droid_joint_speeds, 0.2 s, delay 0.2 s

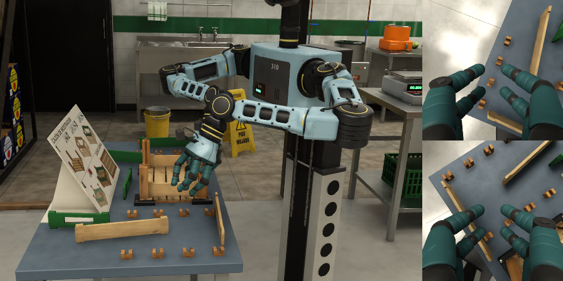R joints 78 13 -92 111 -130 78 -23, 419 91 170, 42 26 -87, 55 -83 2, 20, tips 19 -18 131, 19 18 131, -19 19 131, -19 -18 131. L joints 67 62 -70 114 -123 74 -38, 543 252 201, 50 -1 -87, -1 -100 0, 21, tips 19 19 131, 19 -18 131, -19 -18 131, -19 18 131. Torso joints 762. Base. Camera 1007 1228 665, -46 -83 -30, -88 48 2

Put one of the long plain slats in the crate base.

[-0.13, -0.25, -0.15, -0.43, 0.10, -0.50, -0.72, 0.82, 0.000, 0.000, 0.000, 0.000, 0.000, 0.000, 0.000, 0.000, 0.000, 0.000, 0.000, 0.000, 0.00, 0.00, 0.00, 0.00, 0.00, 0.00, 0.00, 0.81, 0.000, 0.000, 0.000, 0.000, 0.000, 0.000, 0.000, 0.000, 0.000, 0.000, 0.000, 0.000, 0.000, 0.000, 0.000, 0.00]
